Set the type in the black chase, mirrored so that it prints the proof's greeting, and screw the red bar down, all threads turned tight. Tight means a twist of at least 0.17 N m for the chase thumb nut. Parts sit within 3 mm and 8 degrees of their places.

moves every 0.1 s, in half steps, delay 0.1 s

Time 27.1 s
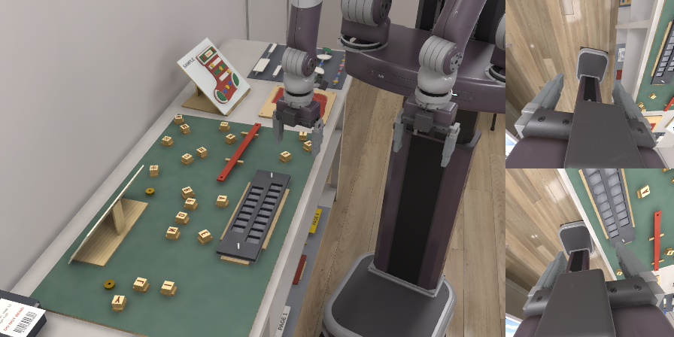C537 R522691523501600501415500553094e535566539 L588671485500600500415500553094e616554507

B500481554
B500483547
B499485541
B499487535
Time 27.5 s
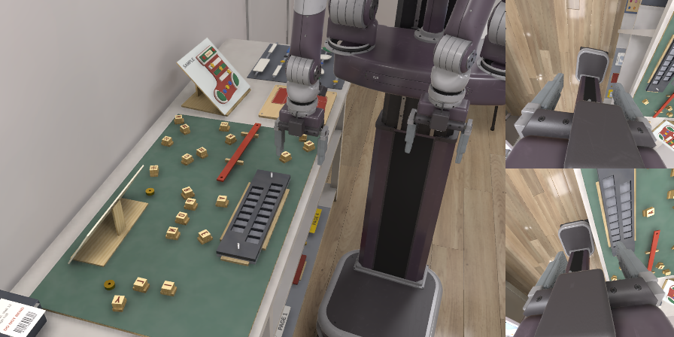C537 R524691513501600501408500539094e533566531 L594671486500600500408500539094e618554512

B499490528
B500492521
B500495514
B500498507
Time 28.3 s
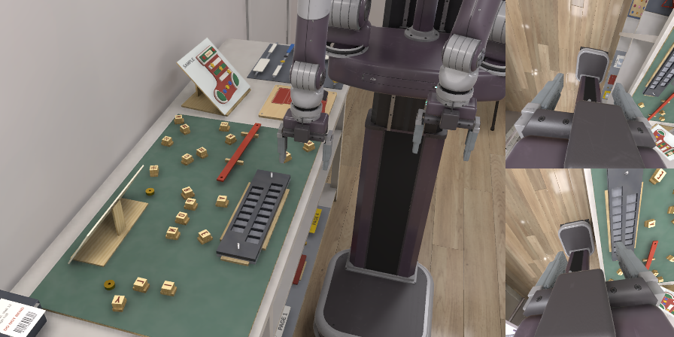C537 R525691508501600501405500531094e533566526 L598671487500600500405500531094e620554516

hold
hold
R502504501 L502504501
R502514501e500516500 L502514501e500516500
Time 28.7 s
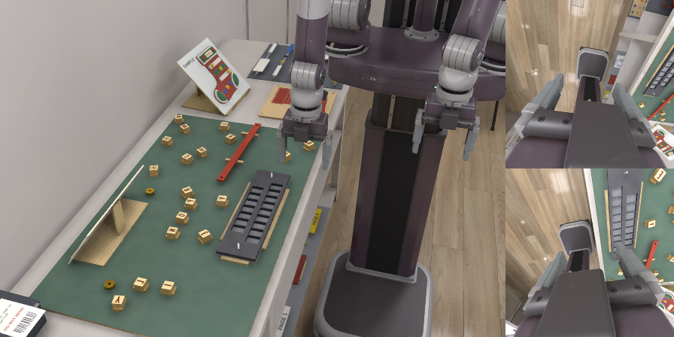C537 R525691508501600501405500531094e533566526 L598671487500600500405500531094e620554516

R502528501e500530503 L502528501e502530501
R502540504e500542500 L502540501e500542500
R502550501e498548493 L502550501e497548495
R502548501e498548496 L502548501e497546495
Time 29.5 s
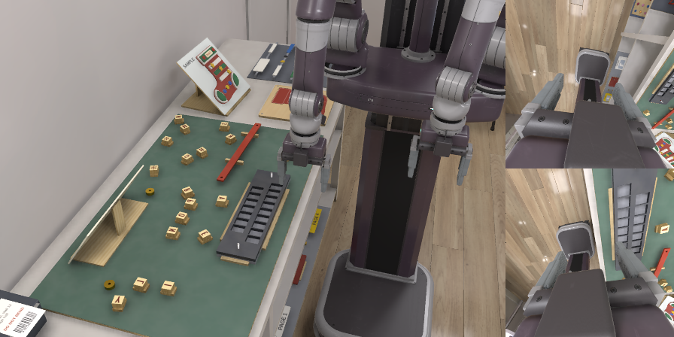C537 R525709509501600501405500531094e533583525 L598689487500600500405500531094e619570515

R502538501e502542501 L502540501e500542500
R502540501e500542500 L502540501e500542500
R502538501e500540500 L502538501e500540500
R502538501e500540500 L500538503e500540500
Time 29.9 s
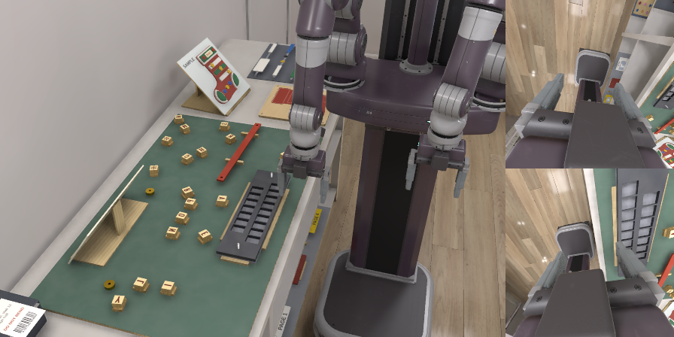C537 R525718509501600501405500531094e533592525 L598698487500600500405500531094e619579515

R502534501e502536504 L500534503e502538504
R502522501e504526508 L502522501e507530508
hold
hold
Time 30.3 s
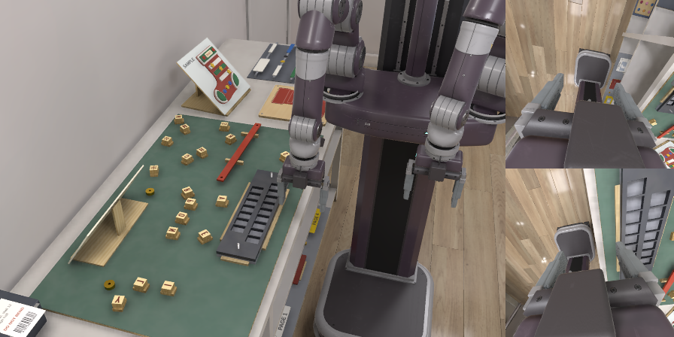C537 R525724508501600501405500531094e533599526 L598704487500600500405500531094e620587516

hold
hold
hold
R495496506500500500460
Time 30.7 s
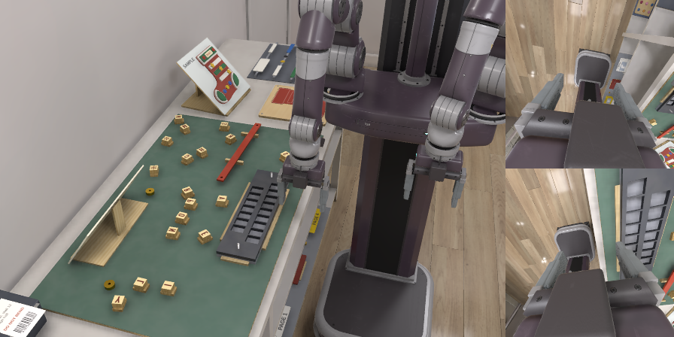C537 R525724508501600501405500531094e533599526 L598704487500600500405500531094e620587516

R487492513500502500460
R469488526500506500460
R447488544500510500485
R423492564500514500500
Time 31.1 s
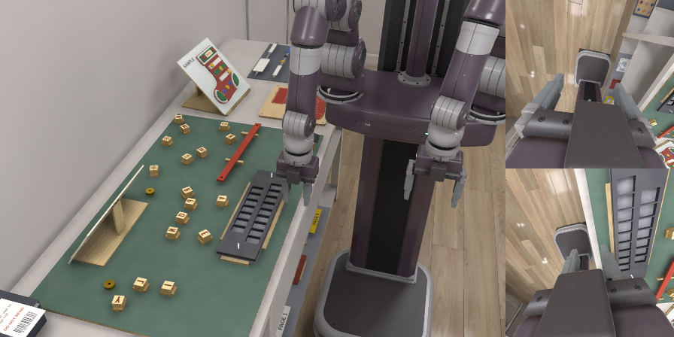C537 R520722512501600501406501534039e531598529 L598704487500600500405500531094e620587516

R406498579500514503500
R399500588500514503500
R402498591502516501500
R403498596502516501500
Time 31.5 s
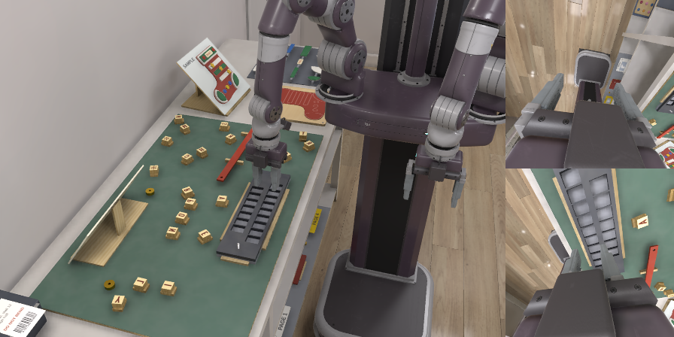C537 R501722529501600500410501543039e517597540 L598704487500600500405500531094e620587516

R406498599502516501500
R410498603503516502500
R415498603502516504500
R417498608502514504500
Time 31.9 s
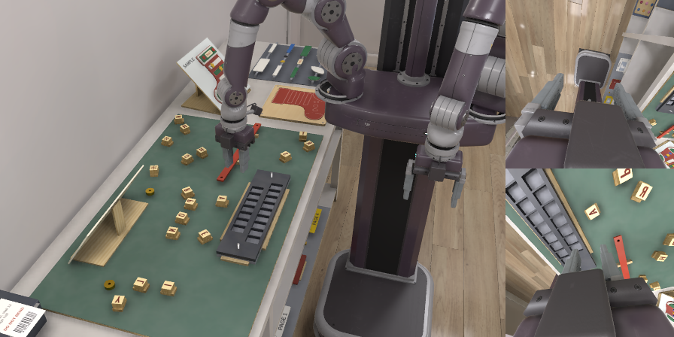C537 R481722549501600500416501554039e505599556 L598704487500600500405500531094e620587516

R421498608503514502500
R424498611503516502500
R427498613502516501500
R429498618502516501500
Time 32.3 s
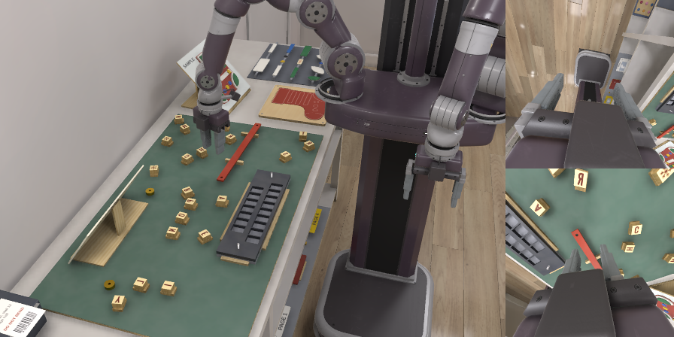C537 R464722572501600499422501563039e497602571 L598704487500600500405500531094e620587516

R434498618503516502500
R438498619503516502500
R441498622503514500500
R444504624503516500500
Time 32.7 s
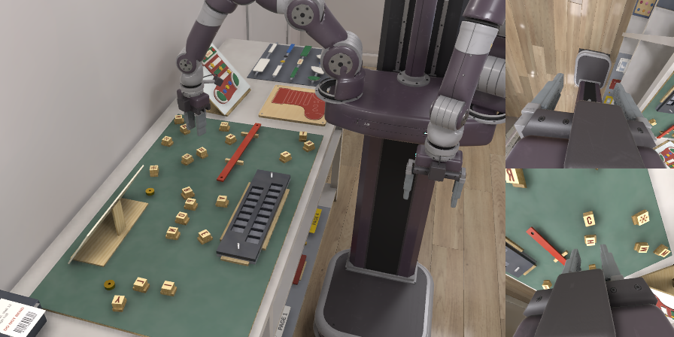C537 R450722597501600499430501571039e492608587 L598704487500600500405500531094e620587516

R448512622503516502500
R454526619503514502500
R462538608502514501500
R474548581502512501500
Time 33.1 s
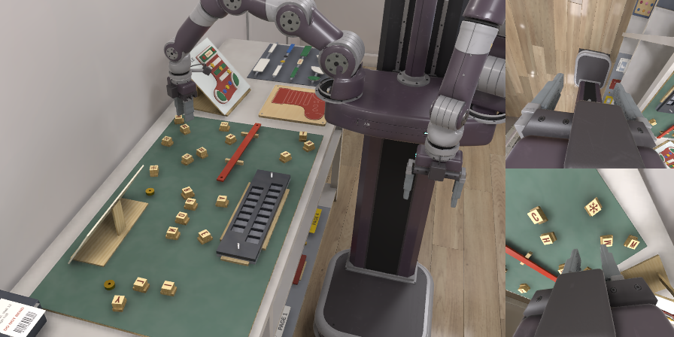C537 R439726622501600499438501578039e488620601 L598704487500600500405500531094e620587516

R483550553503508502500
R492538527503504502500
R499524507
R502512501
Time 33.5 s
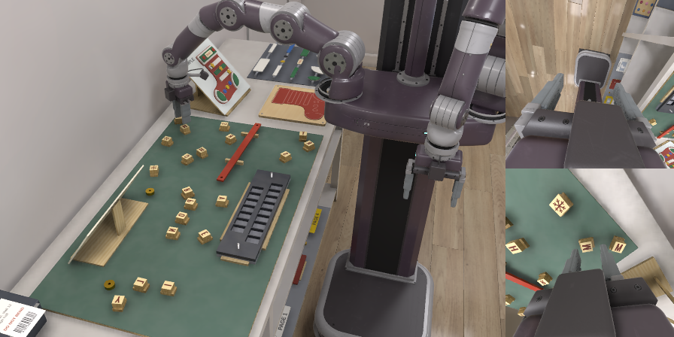C537 R436735632501600500442501581039e485634608 L598704487500600500405501531094e620587516

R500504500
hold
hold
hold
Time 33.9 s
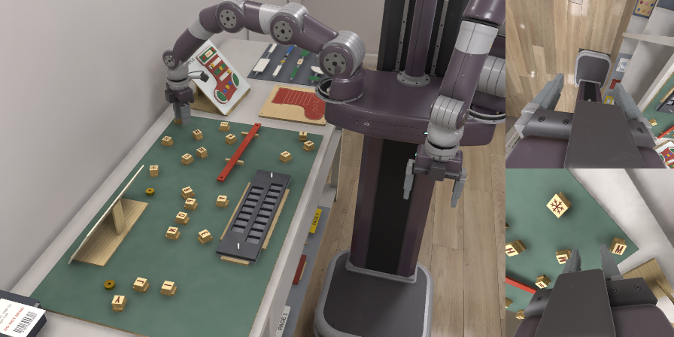C537 R436737632500600500442500582039e485635608 L598704487500600500405501531094e620587516

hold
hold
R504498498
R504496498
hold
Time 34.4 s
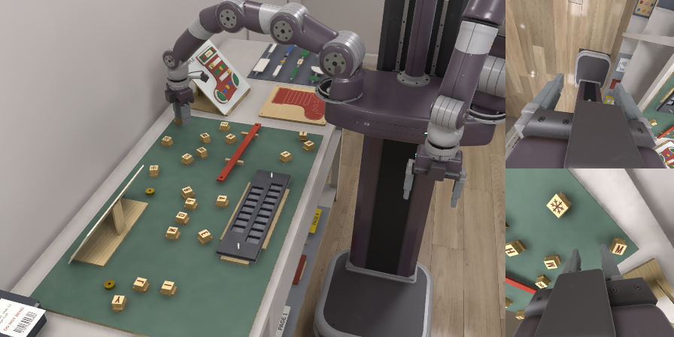C537 R436737632500600500442500581039e485635608 L598704487500600500405501531094e620587516

hold
hold
R499498494500496500500
R494498488500492500500
R481496469500478500500
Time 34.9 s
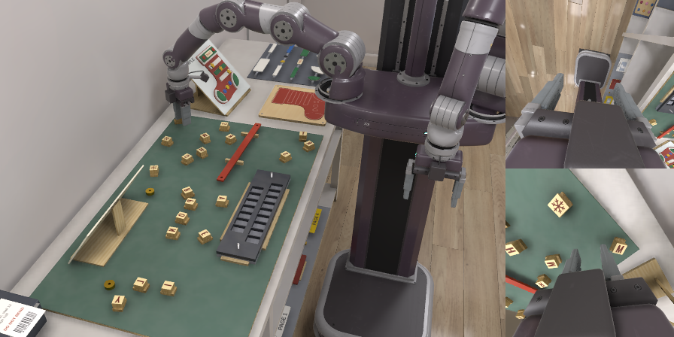C537 R436736632500600500441500581039e485635608 L598704487500600500405501531094e620587516

R469496452500464500500
R459498439500452500500
R454498435500450500500
R466498447500460500500
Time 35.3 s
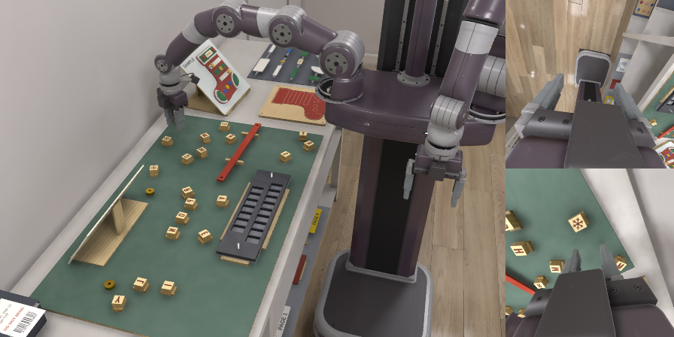C537 R430736623500600500423500564039e482637602 L598704487500600500405501531094e620587516

R477498464499472502500
R488498480499484502500
R498498493
hold
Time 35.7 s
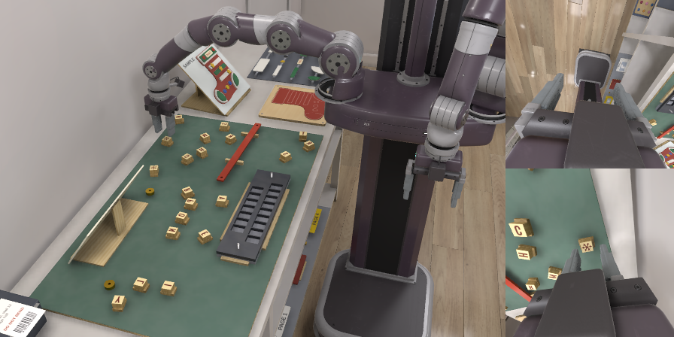C537 R423736614500600500411500545039e479641597 L598704487500600500405501531094e620587516

hold
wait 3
R505504497500498500500
R508510493
R508522493
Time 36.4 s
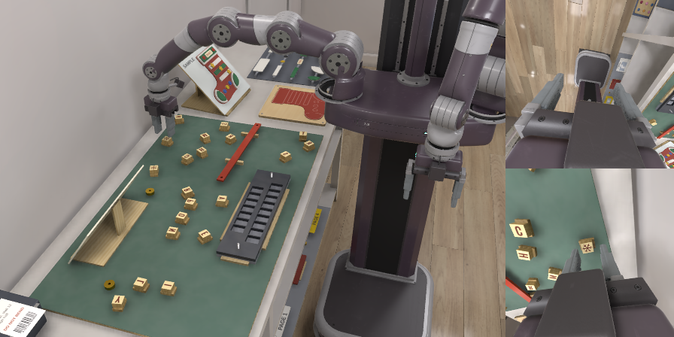C537 R424737614500600500410500544039e479641597 L598704487500600500405501531094e620587516

R504528498
R503524500
R502514501
R503506500
